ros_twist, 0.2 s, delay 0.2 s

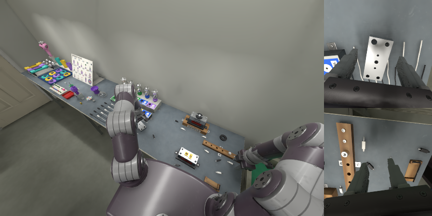R 356 -329 130, 0 1 -100, -99 -15 0, 42. L 410 399 69, 0 -2 -100, -92 40 -1, 84. Base. Camera 14 32 867, 60 26 -76, 39 -92 0

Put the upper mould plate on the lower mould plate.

right_twist: {linear: {x: 0.000, y: 0.000, z: 0.000}, angular: {x: 0.00, y: 0.00, z: 0.00}}
right_gripper: {position: 0.042}
left_twist: {linear: {x: 0.000, y: -0.001, z: -0.003}, angular: {x: -0.01, y: 0.00, z: -0.02}}
left_gripper: {position: 0.084}
cmd_vel: {linear: {x: 0.000, y: 0.000}, angular: {z: 0.00}}
